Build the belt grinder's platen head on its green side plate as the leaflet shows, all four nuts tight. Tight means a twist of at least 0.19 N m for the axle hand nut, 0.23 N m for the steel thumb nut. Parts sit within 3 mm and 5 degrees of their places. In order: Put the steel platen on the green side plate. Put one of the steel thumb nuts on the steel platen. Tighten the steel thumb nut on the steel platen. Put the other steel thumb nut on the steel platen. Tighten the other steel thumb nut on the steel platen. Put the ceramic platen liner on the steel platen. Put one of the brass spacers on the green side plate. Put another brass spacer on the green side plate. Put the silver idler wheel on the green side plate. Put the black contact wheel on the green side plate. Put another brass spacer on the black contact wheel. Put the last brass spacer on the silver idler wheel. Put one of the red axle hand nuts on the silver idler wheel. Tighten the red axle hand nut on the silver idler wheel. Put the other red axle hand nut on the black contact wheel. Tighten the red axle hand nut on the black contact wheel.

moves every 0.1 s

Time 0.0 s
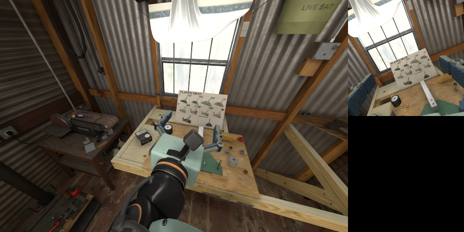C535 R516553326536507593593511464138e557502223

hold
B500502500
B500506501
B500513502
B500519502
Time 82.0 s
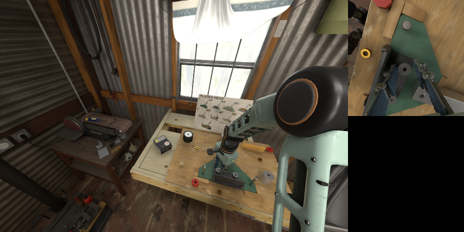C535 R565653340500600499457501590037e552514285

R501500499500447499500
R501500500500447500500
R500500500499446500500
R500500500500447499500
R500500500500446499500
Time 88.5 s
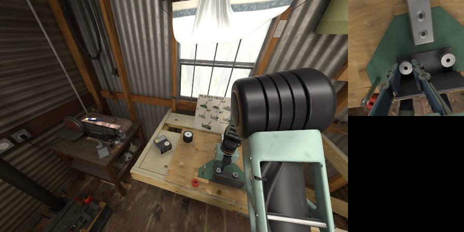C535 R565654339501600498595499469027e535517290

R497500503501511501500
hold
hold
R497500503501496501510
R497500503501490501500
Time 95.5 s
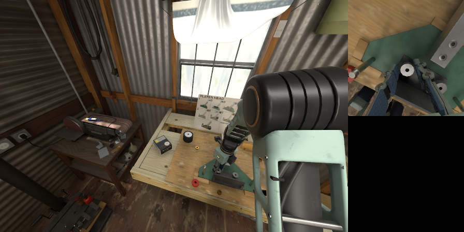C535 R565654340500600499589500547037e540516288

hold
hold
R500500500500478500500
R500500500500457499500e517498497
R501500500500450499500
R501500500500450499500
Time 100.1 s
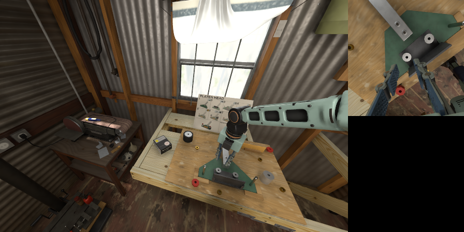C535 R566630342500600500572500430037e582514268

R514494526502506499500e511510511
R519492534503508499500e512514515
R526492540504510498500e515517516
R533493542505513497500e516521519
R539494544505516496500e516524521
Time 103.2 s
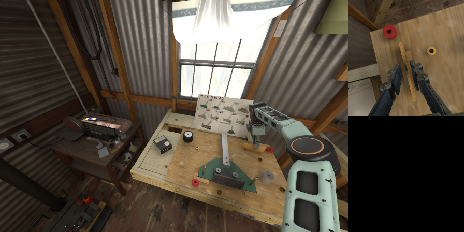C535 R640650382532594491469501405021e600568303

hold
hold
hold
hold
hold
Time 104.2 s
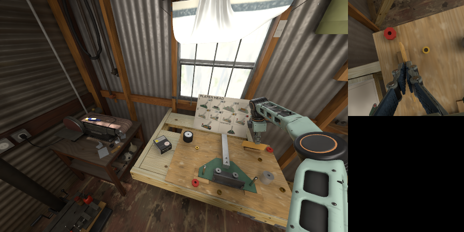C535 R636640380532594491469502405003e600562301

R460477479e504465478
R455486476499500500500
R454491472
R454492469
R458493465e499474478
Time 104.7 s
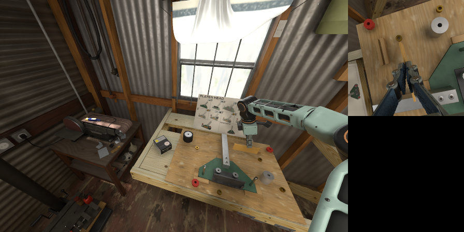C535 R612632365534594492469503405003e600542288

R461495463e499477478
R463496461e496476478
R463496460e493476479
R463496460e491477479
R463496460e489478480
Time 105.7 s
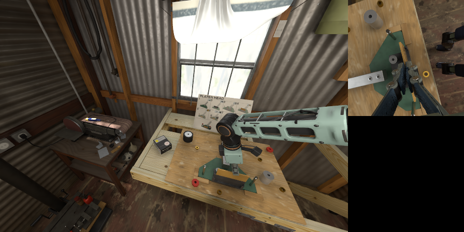C535 R573629324534594492470502405003e589517266

R489517490
R497513498
hold
hold
hold
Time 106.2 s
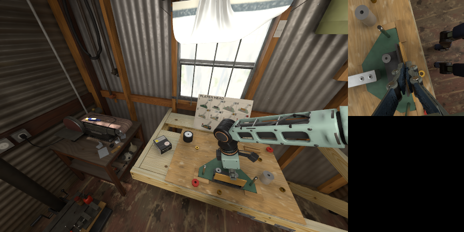C535 R571633322533594491469501405003e589518268

R503501504500500501500
R506503507500501502500
R506504507
R504504505
R502504502
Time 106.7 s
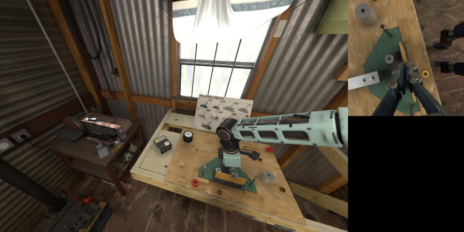C535 R573635324531595490468500405003e591520269

R501504500
R501504500
R502504500
R502505499500500499500
R501506499499500498500
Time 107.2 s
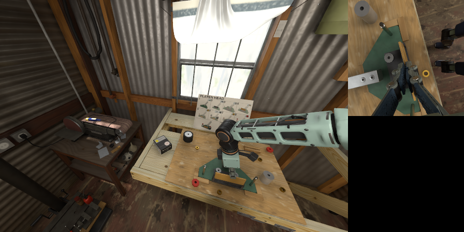C535 R573636325531595491469501405003e591520270

R502505499499500498500
hold
hold
R504497498
R504493498
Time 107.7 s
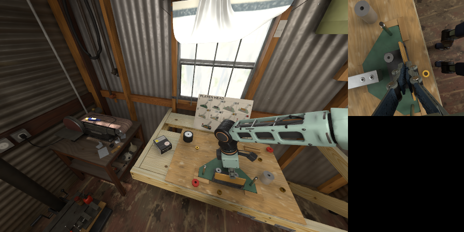C535 R573636325532594490469501405003e591520271

R503491499e500498497
R501492499
R500495500
hold
hold
hold
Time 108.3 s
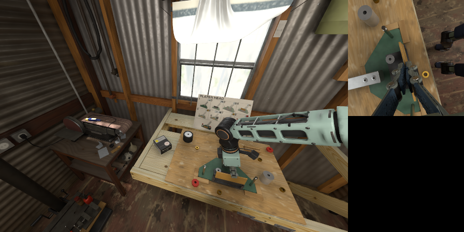C535 R573634324533594490469501405003e590520269

R500502500500500501500
R500504501500501502500
R501505501
R501505500
R500504500
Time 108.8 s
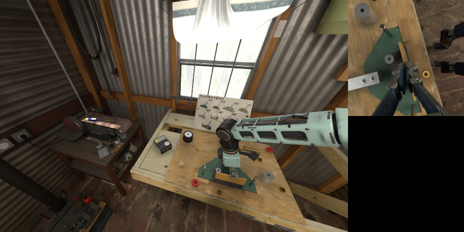C535 R574636325531595490468500405003e592521270

R500504500
R500504500500500499500
R500505500499500498500
R499503500
hold
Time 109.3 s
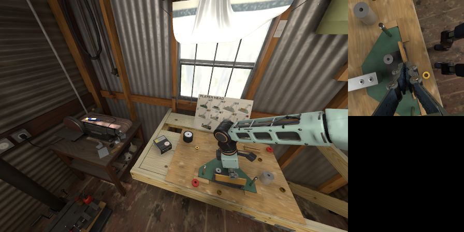C535 R573638325533594489468500405002e591522272

hold
R500496500
R500492500
R500490500
R500491500
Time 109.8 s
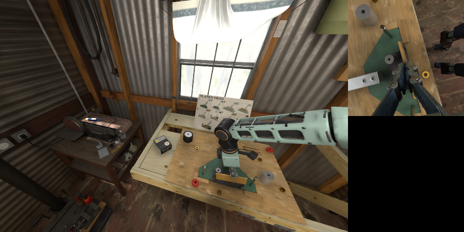C535 R573635325533594489468500405002e590520271

R500495500
hold
hold
R501501500501500503500
R501502500503500507500
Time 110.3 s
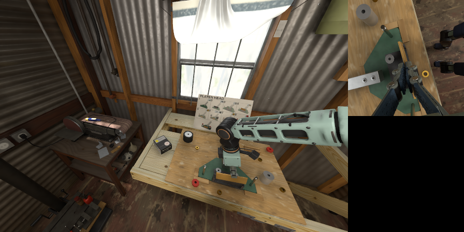C535 R574634324530595490468500405002e591520269

R503502499504500510500e517503479
R503503499504500511500
R502503499503500509500
R501503500502500506500
R500504500
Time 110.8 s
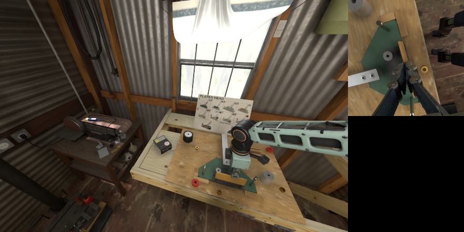C535 R574636324514599496468500405002e598522260

R501504500
R501504500
R501503500500500499500
R500504500500500498500
R499505500
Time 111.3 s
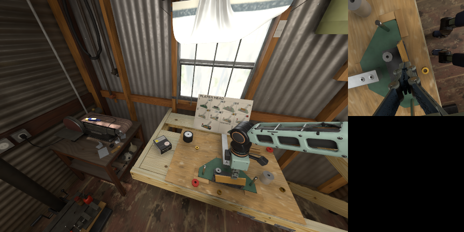C535 R574638324516599496468501405000e598522261

R499503500500500499500
R500500500500500500500
hold
hold
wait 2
R500500500500500500540
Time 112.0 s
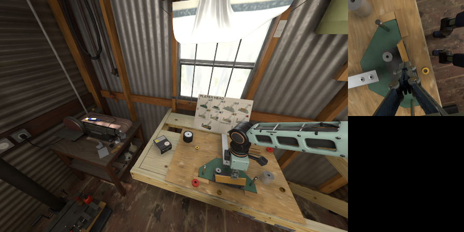C535 R574638324516599496468501405000e598522261

R500500500500500500540
R500500500500500500540
R500500500500500500540
R500500500500500500540
R500500500500500500540
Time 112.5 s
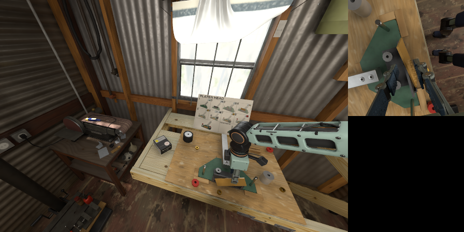C535 R574638324516599496468501405045e598522261

R500500500500500500536
hold
hold
hold
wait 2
R500500500498500498460
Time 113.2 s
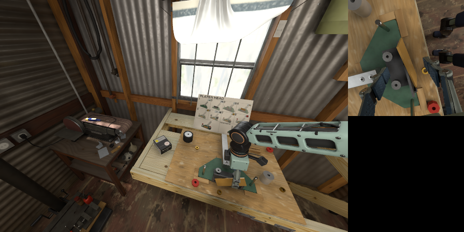C535 R574638324516599496468501405080e598522261

R500500501495500495460
R499500503492499491460
R499499503490498488460
R499499503489499487465
R499499503489499487500
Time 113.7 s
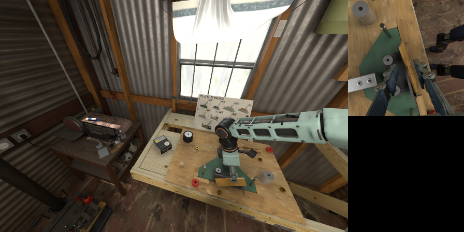C535 R574638325533593481469491405031e592524277

R500499503489498487500
R499499502490499488500
R499499502493499490500
R500499501495499493500
hold
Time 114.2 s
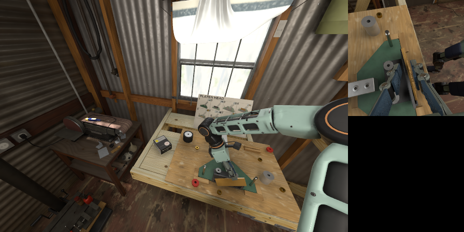C535 R574637326551580467469482407024e583531292

hold
R504505498499500500500
R508510496498500499500e507508504
R508511496498500499500
R505509497
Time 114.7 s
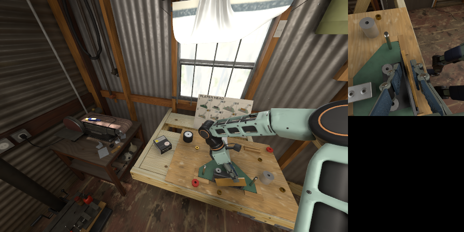C535 R577640325552578465468480407024e585533293

R502505498
hold
hold
R500500500500499500476
hold
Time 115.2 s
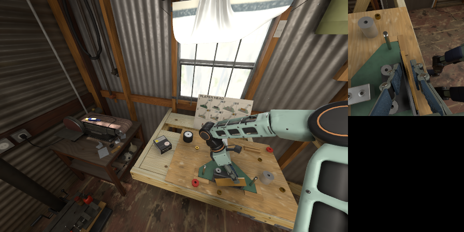C535 R577642325552578465469480407022e585534294

R500500500500500500500
hold
R499500498
hold
hold
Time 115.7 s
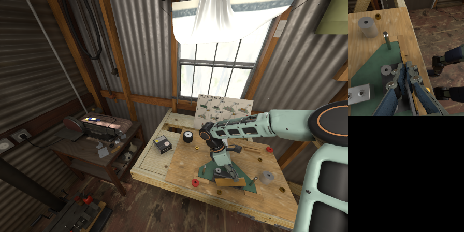C535 R577642325552578465469480407004e585534294

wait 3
R499500501
hold
hold
R500494499501500501500
R500489498502500502500
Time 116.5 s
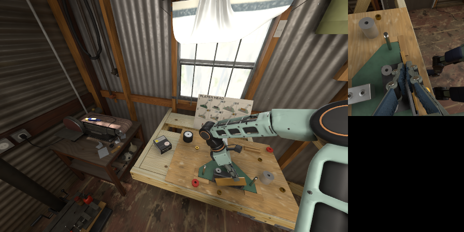C535 R577640324552579466469480407004e585533293

R500488496504501505500
R501491496506501508500
R502493496508501510500
R501493495509501512500e514484462
R501493495510501513500e515486459
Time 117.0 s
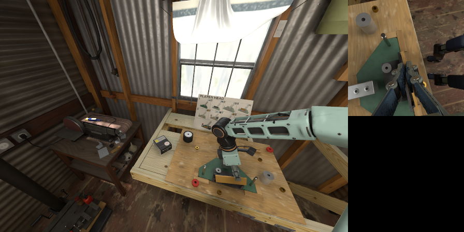C535 R578635322536591478470489405004e590524277

R502493495510501513500
R502495496509501512500
R501497497509501512500
R501499499507501509500
R500500500504501506500
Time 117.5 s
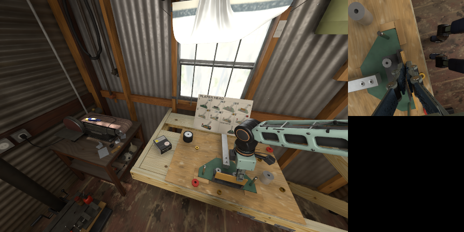C535 R578633321516598493470498405004e596519257

R499501502502500503500
hold
hold
hold
R503502502500501501500
R505505505500501502500
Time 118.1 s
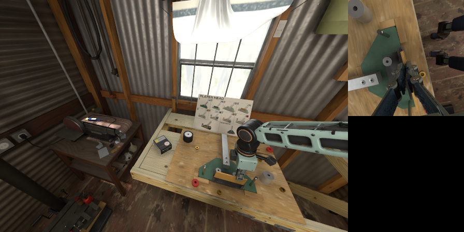C535 R578634321514599494469499405004e597520256

R504506505
R502505503
R500505501
R500504500
R500503500501500501500
